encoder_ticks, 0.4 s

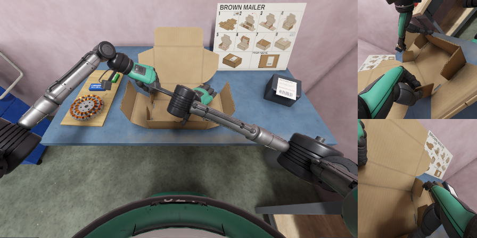R joints 43 22 -65 113 -1 -113 89, 448 -62 898, 12 -7 -99, 84 -53 14, 96, tips 15 -36 106, 20 130 106, 5 130 108, -13 131 104, -30 124 84. L joints 50 36 -45 83 85 -71 -72, 543 117 897, 24 -6 -97, 9 100 -4, 0, tips 15 -37 124, 21 -51 125, 4 -51 125, -13 -50 122, -28 -48 109. Torso joints 292. Base. Head 0 52. Camera 107 0 1335, 56 0 -83, 0 -100 0
2541,2299,1312,3335,2034,766,3061,96,15,-36,106,20,130,106,5,130,108,-13,131,104,-30,124,84,2620,2453,1538,2989,3011,1239,1224,0,15,-37,124,21,-51,125,4,-51,125,-13,-50,122,-28,-48,109,292,0,0,2048,2048,2639

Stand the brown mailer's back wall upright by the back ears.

2546,2293,1299,3333,2014,756,3066,96,15,-36,106,21,130,107,4,131,108,-13,131,105,-30,125,83,2612,2474,1491,3098,2857,1279,1415,0,17,-51,119,21,-44,123,4,-49,124,-12,-47,121,-28,-48,109,292,0,0,2048,2048,2638
